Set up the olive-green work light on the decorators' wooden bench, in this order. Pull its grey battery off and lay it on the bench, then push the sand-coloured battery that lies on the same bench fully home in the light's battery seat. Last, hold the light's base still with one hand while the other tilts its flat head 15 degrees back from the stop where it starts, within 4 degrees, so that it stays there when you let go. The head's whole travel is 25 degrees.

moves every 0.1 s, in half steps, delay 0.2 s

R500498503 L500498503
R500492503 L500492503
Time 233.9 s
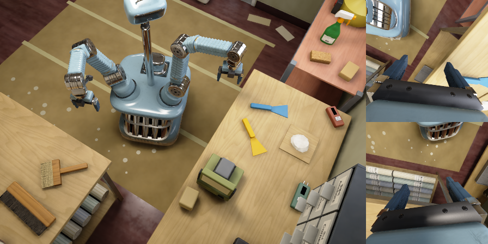C564 R394838435500600500599500484094e386814506 L572831475500600500599500484094e511809512

R500480500e500482500 L501480502e500482500
R500462500e500464500 L500462500e500464500
R501448502e500452500 L498448501e500452500
R500438503e503454493 L498438501e506452498
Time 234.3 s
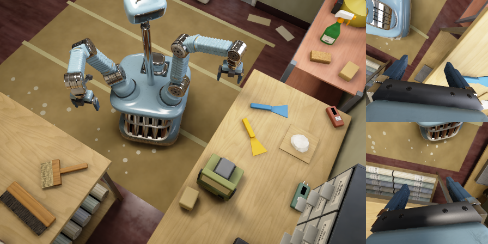C564 R394836434500600500599500484094e386813506 L572829475500600500599500484094e512808511

R498444501e502454496 L500444503e504454499
R498448501e500454497 L501448502e502454499
R500452503e500454500 L500452503e500454500
R500452503e500454500 L501454502e500454500
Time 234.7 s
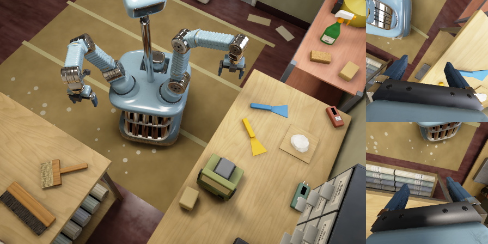C564 R394825434500600500599500484094e386804505 L572819475500600500599500484094e512799511

R501462502e498454504 L501462502e494454502
R501476502e496462508 L500476503e492464503
L498488501
hold
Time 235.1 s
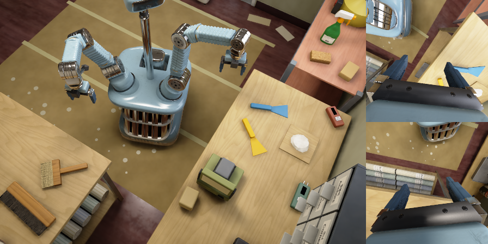C564 R394817435500600500599500484094e386793506 L572810475500600500599500484094e512788511

hold
hold
hold
R512498496496498498460 L499498491496502501492
R529500489493496497460 L498500474494502502500
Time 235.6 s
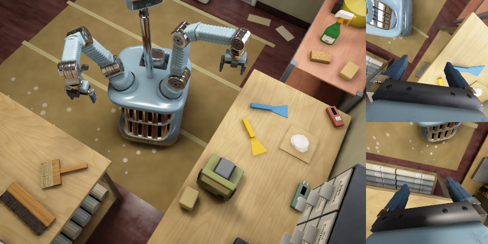C564 R394817435500600500599500484094e385793506 L572810475500600500599500484094e511787512

R556504479485492496460 L497504445488504504500
R578506468478488494460 L497508424485506506500
R598508461474484492460 L495512405479510508500
R610510455470482489460 L494512393476512508500
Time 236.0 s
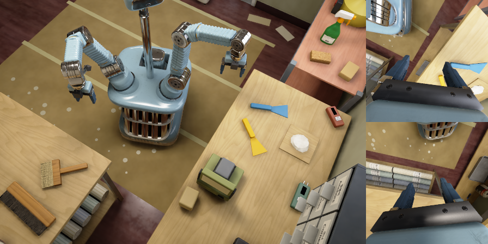C564 R401818431502600494599497487052e387792507 L572811467498600495598501482086e515788511

R616510453470480489470 L493512387474512509500e538504478
R618508455469482488500 L493512387474510509500e540506474
R618508455469482488500 L493512387474510509500e543508474
R616508456469482488500 L494510389474510509500
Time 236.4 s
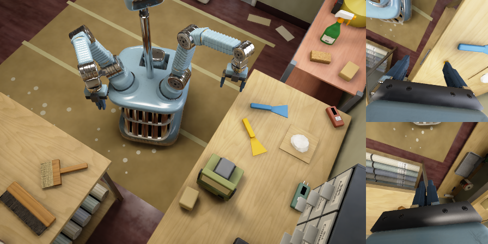C564 R420820424509597478600491499001e389792506 L571814449493598483597503475086e520788508

R615508454467480489500 L493510387473510510500
R618508455467480489500 L493510387473510510500
R618508455469482488500 L493510387473510510500
R616508456469482488500 L493508387474512509500
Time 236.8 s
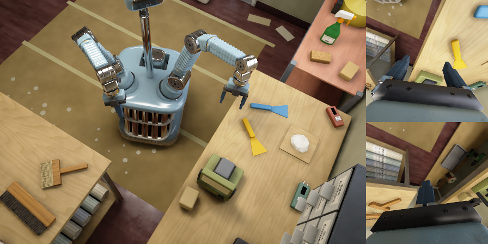C564 R442822414519590461598485514000e392792504 L569816427485594468595504468086e530790503

R616506456469482488500 L493508387474512509500
R617506457467480489500 L493510387473510507500
R617506457467480489500 L491508388473510507500
R616506456467480489500 L491508388474510509500
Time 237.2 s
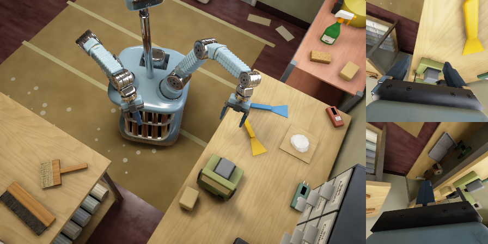C564 R465825405530579447594483528000e398792498 L568819405476586455592505460086e541795495

R616504456469482488500 L494508389474510509500
R617504457469482488500 L494508389474510509500
R618504459467482489500 L492506400476510508500
R616504459467482489500 L494504416479508505500
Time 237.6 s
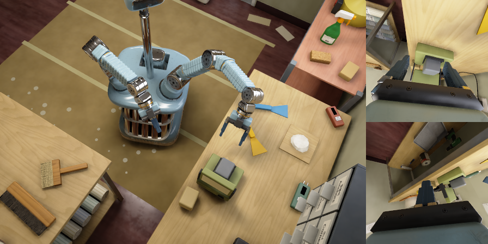C564 R488826396543565437589484544000e407794491 L567822383468576444588503453086e551802484

R616504459467480489500 L496500444484504504500
R616504459469480488500 L497498465490502503500
R614504460469482488500
R615504461469482488500 L498496497
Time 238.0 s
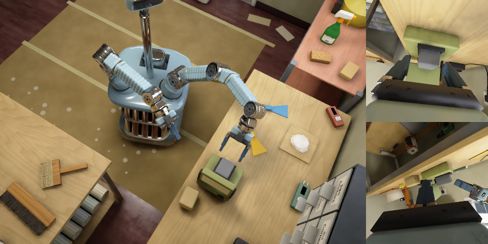C564 R511828388555548432581488557000e419799483 L565823366461566436586500448086e556811472

R607504464470482489500
R594502467471484491500
R568500475478490494500
R545498484485494493500
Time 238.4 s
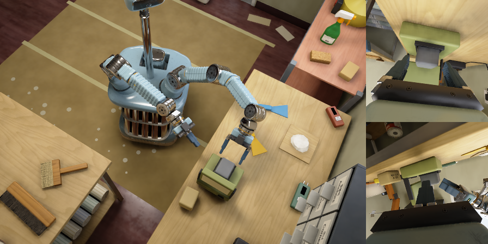C564 R533830380566531432573495568000e435808475 L565823364461565435586500448086e556812471

R523496494492496496500 L497496502
hold
hold
hold
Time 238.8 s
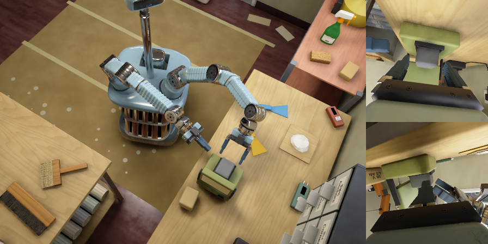C564 R544830377571521433569500573000e443816470 L565823364461565435586500448086e556812471

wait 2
R498494504 L498494504
L498492504
hold
R497496502
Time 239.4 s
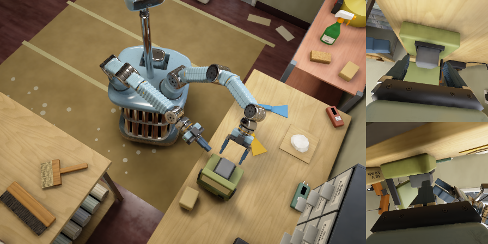C564 R544830376571521433569500573000e443816470 L565823364461565435586500448086e556812471

hold
hold
R504496499 L496496498495500504500
R514496495 L493498490492500506500e513506508
R525498487 L486502478484500509500e515506511
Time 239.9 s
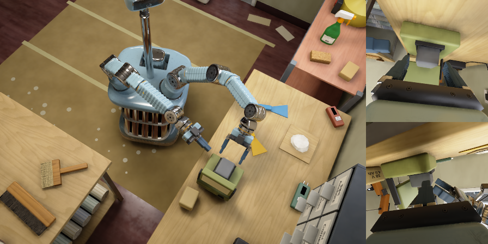C564 R544830376571521433569500573000e442816470 L565823365461565435586500448086e556812471

R532498479 L483506470481500511500
R534502475 L478508466481500511500
R529504479 L478510466484500509500
R522510486 L477514468
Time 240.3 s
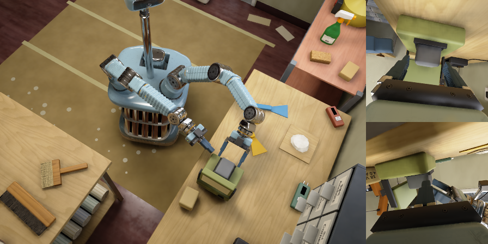C564 R549830373571521433569500573000e448826465 L563824360457555429585500448086e559813473

R511512492 L479514471
R503514498 L481514474
R498514501 L484512477
R498512504 L487508485
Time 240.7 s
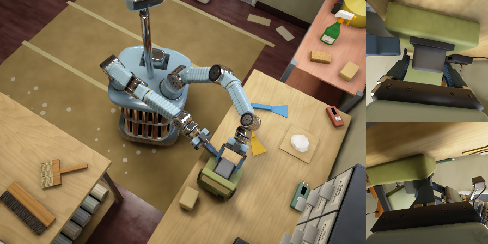C564 R553833370571521433569500573000e452832463 L559827354455550426585500448086e559814471

R498510504 L491504491
hold
hold
hold
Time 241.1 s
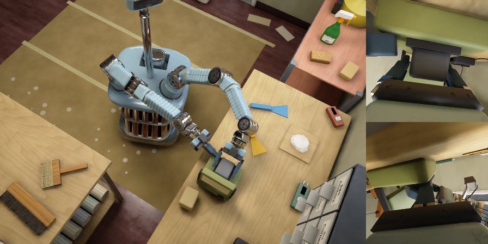C564 R553834370571520433569500573000e452831463 L557830350455550426585500448086e559816468

R500512503 L498496501498500501460
L498496501498500501460
L498496501500500500460
L500496503500500500460
L498496504500500500490
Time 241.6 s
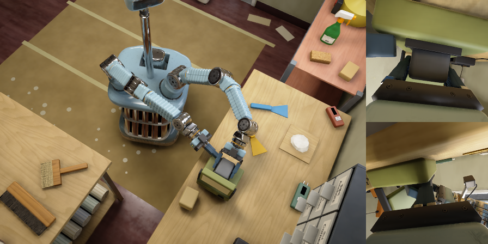C564 R553834370571519433569500573000e452831463 L557830350455549426586500448072e559816468

L498496504500500500490
L498496504500500500490
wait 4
L498494504
L498490504
L498484504
L499476506
L499466506
L499464506
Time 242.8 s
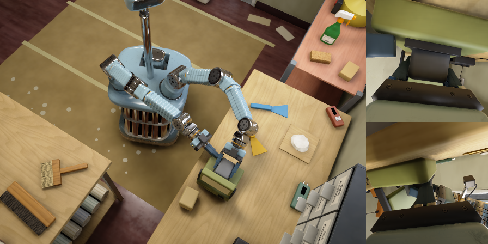C564 R553834370571519433569500573000e452831463 L557830350455550426586500448071e559816468

L500468503
L500470503
L500478503
L498486501
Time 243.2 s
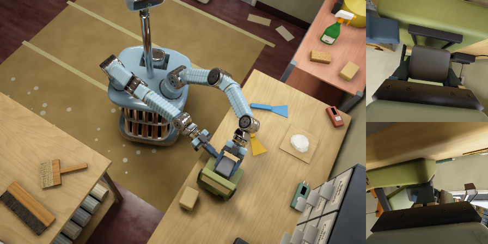C564 R553834370571519433569500573000e452831463 L557824350455550426586500448071e558816467

hold
hold
L500494503
hold
hold
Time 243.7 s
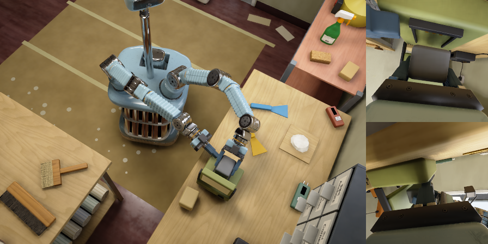C564 R553834370571519433569500573000e452831463 L557822350455550426586500448071e557816466

R498506504
R496498505 L499494506
R485484511 L502490513500496500500
R472470520 L507486527500490500500
R446460534498498501500 L518478549499480498500
R422466546 L528478569499472498500
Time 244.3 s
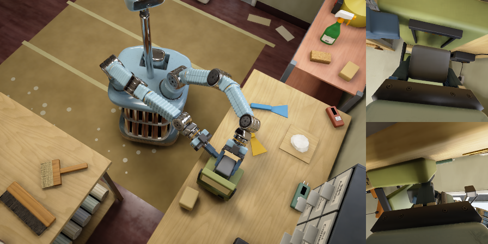C564 R552833371571521433569500573000e449828464 L558822351456550425586500450071e557814469

R400474553500500500500 L532482583500464500500
R392482556503502500500 L533490587500460500500
R386486550503504500500 L531504584500458500500
R381490547504506502500 L527518579500458500500
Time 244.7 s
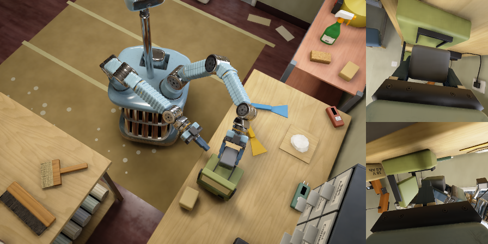C564 R539827378572520433568501573000e438812472 L562820362469549419594500465071e553803484

R381492544502508503500 L519532568500458500500
R380492542504510505500 L515544555500458500500
R380492542504510505500 L505554541500460500500
R379492541504510505500 L498562528500464500500
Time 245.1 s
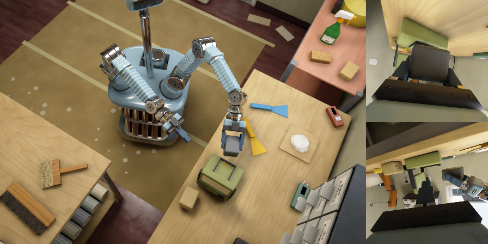C564 R517826386569522431571500571000e425798487 L568823376493549413600500492071e534792499

R380492539502510503500 L493558517502472499500
R380490539504510502500 L493548510501482502500
R379492541505508504500 L495534506500490500500
R386492540504508505500 L497526502500496500500
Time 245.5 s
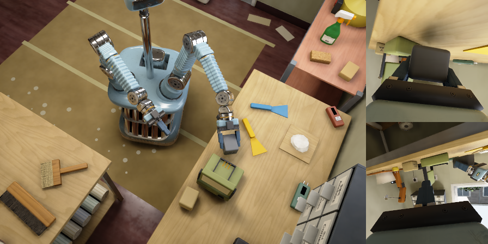C564 R493824394564524427576500565000e410791500 L569836382515549414599500517071e525789503

R418492530 L497512502
R457494519500504503500
R479496508
R485496506501502502500
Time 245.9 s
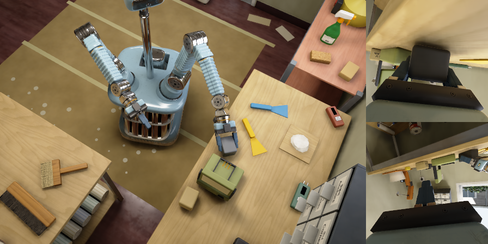C564 R471823402559527424579500561000e392790511 L568842383519550415598500522071e527789503

R480496507 L498494501
R481496508 L498496501
R481496508
R480496507500502500500
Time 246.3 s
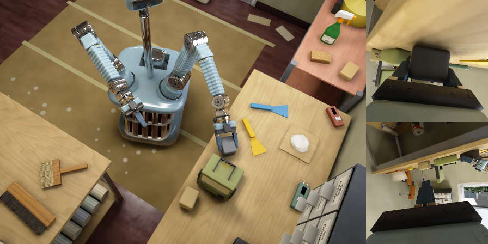C564 R468823402558528423580500560000e390790513 L568842382519550415598500521071e527789503

R480496507 L498496504
R481496508
R481498508e480506502
R481498508503500500500e474508499
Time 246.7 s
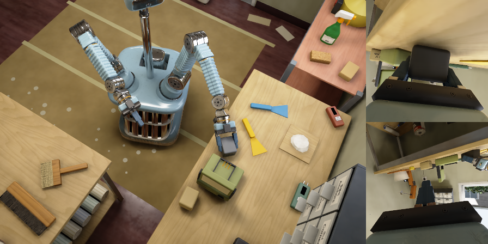C564 R464823404557528423580500559000e387791515 L568843382519550415598500522071e527790503

R477496506503502500500e474508502 L500498503
R479494508e476506505
R479496508500502500500e479508505
R480496507e479506505
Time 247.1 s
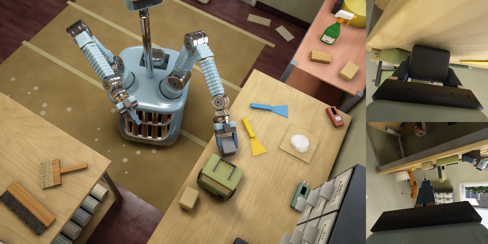C564 R461823405556529423581500559000e383792515 L568843382519550415598500521071e527789503

R479498508
R480496510500500500500
R480496510501502502500
R479494508
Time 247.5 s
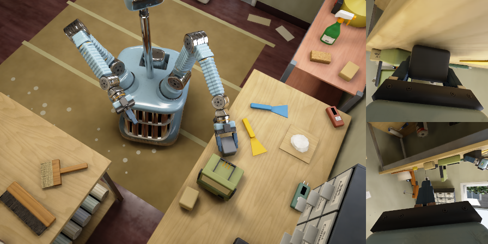C564 R457823406555529422582500558000e380793517 L568843382519550415598500521071e527790503

R479496508
R479496508
R480496510500502500500 L500498503500500500516
R474496512 L500500503
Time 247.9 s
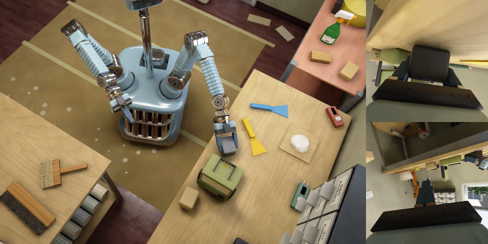C564 R453823407554530422582500557000e376794518 L568843382519550415598500521071e527790503

R467496512
R468494511500502500500
R481496508
hold
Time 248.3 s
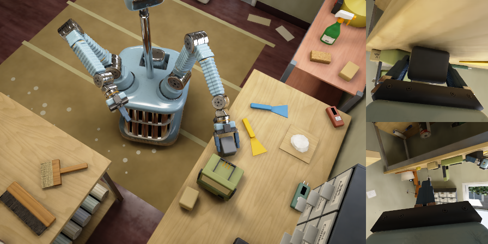C564 R448822409554530421583500556000e370797520 L568843383518550415598500521087e527790503

hold
hold
hold
hold
R501496502
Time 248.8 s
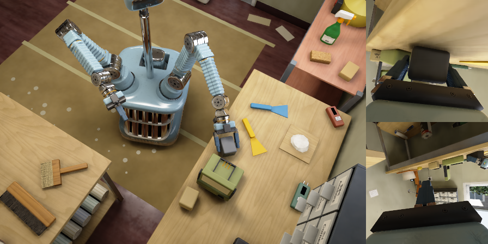C564 R446822410553530421583500556000e368798521 L568843383519550415598500521087e527790503

hold
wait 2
L499486506
L497476510
L494456516e460492506
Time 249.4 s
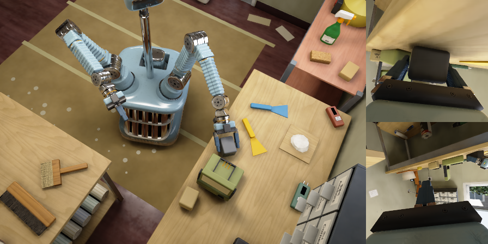C564 R446822410553531421583500556000e368798521 L568843383519550415598500521087e527790503

L491442519
L482430513499496498500
L472434503496492498500
L478456496e465498503
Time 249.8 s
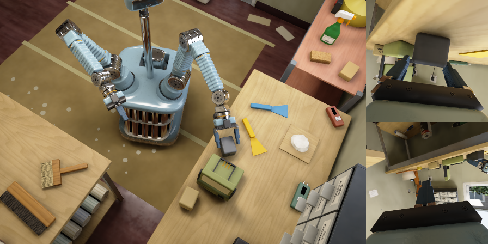C564 R446822410553530421583500556000e368798521 L567835385519550415598500522087e521788504

L489480498499496498500e501500509
Le528502515
Le533502515
L501496502e529504513
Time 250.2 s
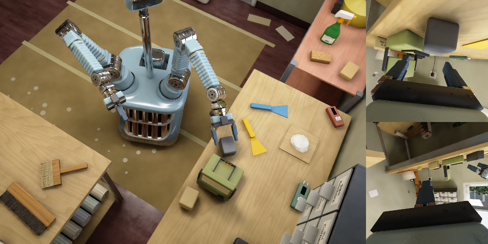C564 R446822410553530421583500556000e368798521 L563828385523548415597499525087e514788505

Le528504512
Le525504511
Le527504510
Le524504510
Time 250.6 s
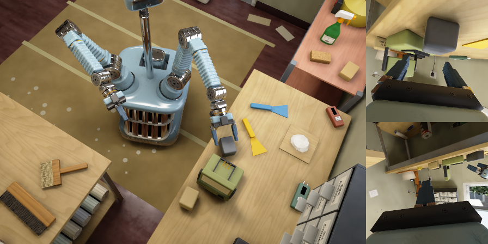C564 R446822410553531421583500556000e368798520 L564828385523548415597499525087e520788508

Le524504510
Le523504508
Le525504507
Le523506508
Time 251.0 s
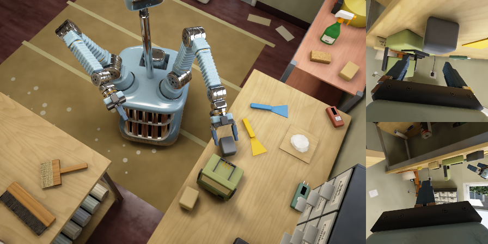C564 R446822410553530421583500556000e368798520 L564828385523548415597499525087e525789510

Le523506508
Le523506508
Le525506507
Le524506505
